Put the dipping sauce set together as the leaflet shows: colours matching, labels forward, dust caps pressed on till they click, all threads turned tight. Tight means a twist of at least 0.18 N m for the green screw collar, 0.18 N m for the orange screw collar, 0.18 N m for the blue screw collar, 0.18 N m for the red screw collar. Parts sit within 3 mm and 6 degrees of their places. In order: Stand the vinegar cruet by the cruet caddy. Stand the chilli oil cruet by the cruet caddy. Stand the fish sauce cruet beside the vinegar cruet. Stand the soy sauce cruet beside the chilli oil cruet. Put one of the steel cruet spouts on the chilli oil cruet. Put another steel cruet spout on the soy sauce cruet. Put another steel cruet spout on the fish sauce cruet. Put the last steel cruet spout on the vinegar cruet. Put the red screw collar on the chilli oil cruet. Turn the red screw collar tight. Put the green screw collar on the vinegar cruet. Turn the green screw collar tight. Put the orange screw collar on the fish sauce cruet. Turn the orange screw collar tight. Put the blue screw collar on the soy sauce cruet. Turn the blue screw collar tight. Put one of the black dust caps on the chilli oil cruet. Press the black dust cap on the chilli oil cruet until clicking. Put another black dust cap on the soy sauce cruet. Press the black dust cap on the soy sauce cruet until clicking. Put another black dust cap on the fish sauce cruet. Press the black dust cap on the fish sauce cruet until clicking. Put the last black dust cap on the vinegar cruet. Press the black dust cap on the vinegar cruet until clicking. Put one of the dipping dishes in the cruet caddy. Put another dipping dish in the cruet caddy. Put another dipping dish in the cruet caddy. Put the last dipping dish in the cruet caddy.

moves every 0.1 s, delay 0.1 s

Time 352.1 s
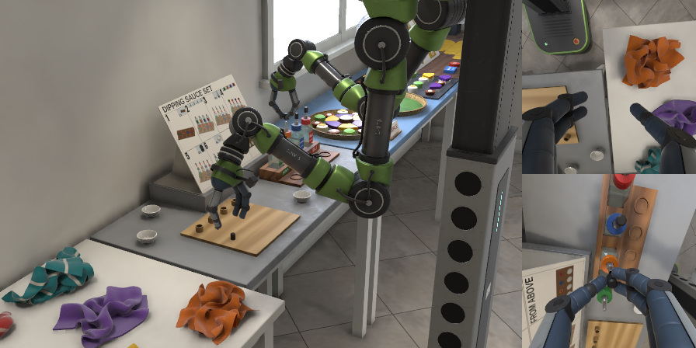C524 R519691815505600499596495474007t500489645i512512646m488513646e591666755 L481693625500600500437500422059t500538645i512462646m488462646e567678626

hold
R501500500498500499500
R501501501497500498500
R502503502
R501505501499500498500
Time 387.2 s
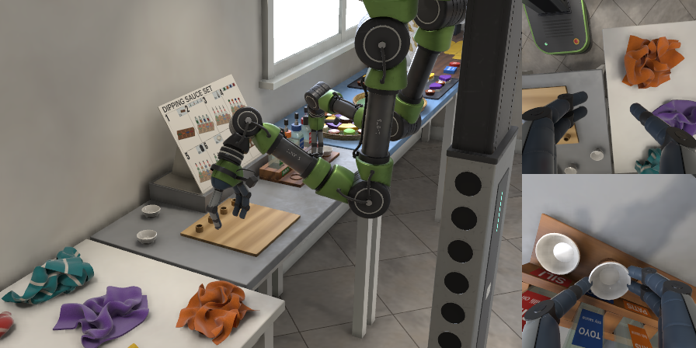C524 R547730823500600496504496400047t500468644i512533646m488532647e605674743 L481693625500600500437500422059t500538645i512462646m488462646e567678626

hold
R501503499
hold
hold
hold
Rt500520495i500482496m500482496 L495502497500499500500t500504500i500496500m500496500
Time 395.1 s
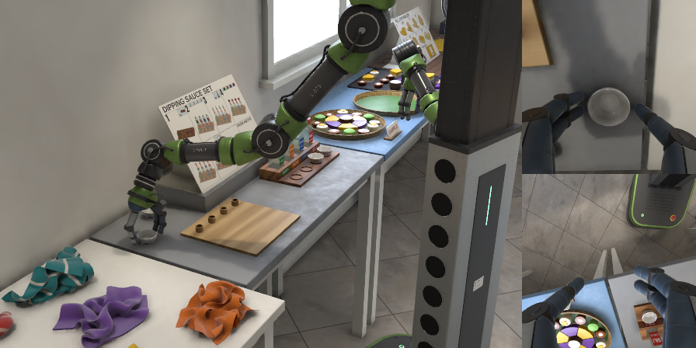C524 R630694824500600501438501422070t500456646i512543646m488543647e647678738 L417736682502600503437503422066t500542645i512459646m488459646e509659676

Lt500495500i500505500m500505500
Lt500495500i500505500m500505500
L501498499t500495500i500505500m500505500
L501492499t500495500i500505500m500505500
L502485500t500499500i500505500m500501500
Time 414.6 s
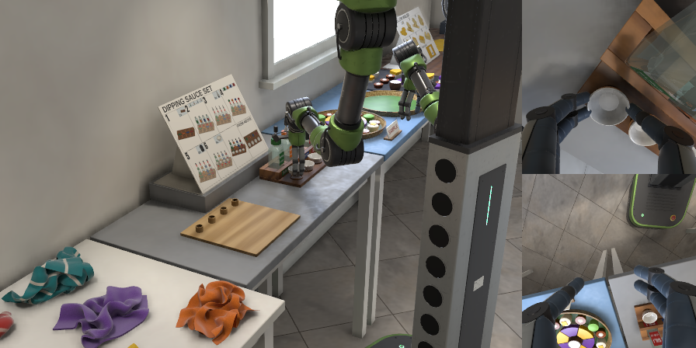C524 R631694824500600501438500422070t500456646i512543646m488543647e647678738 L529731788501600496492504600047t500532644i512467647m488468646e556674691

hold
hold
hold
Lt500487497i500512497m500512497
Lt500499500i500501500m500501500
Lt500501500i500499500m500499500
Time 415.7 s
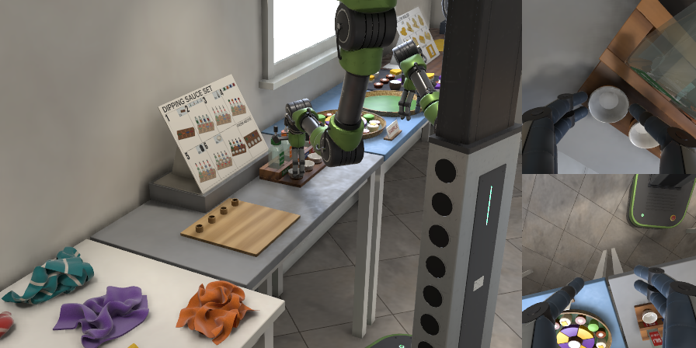C524 R631694824500600501438500422070t500456646i512543646m488543647e647678738 L529731789501600496492504600061t500539645i512460647m488462647e556674690

L517460489500510500500m500497500
L530461482500517500500
L543461474500525500500
L551460470500529500500
L550462469500529500500
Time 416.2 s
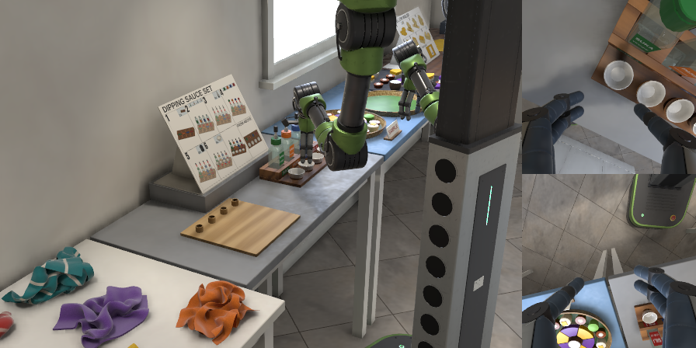C524 R631694824500600501438500422070t500456646i512543646m488543647e647678738 L539715783499600497512503599070t500544646i512457647m488457647e558675686

L545467473499526500500
L533476480499520499500
L522484486499513499500
L512491492499507499500
hold
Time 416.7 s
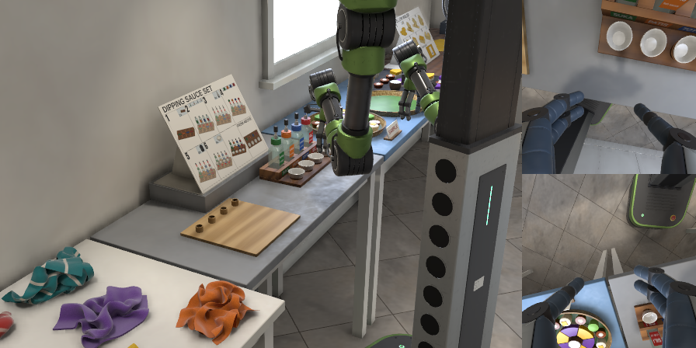C524 R631694824500600501438500422070t500456646i512543646m488543647e647678738 L555704774498600497542503591070t500544646i512457647m488457647e562677680

hold
hold
hold
hold
hold
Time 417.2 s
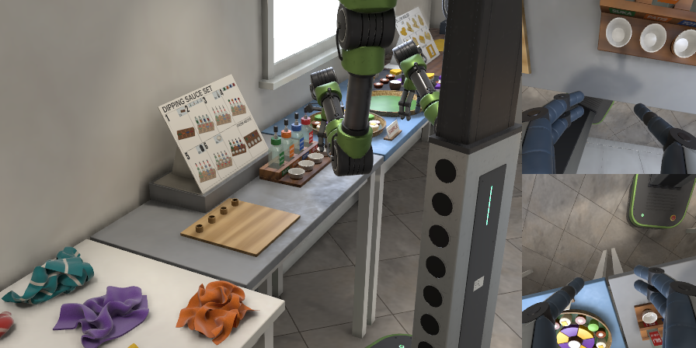C524 R631694824500600501438500422070t500456646i512543646m488543647e647678738 L555703774499600496543504590070t500544646i512457647m488457647e562677680

hold
hold
hold
hold
hold
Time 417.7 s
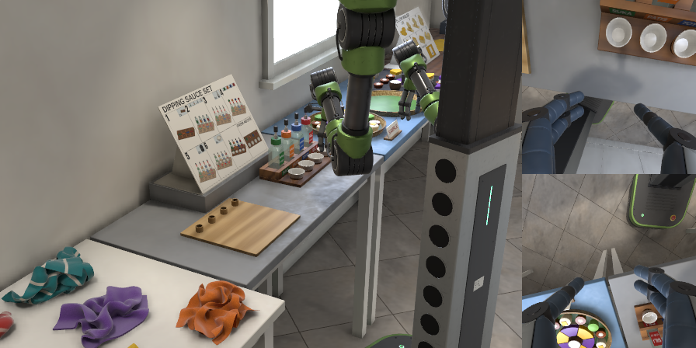C524 R631694824500600501438500422070t500456646i512543646m488543647e647678738 L555703774499600496543504590070t500544646i512457647m488457647e562677680

done
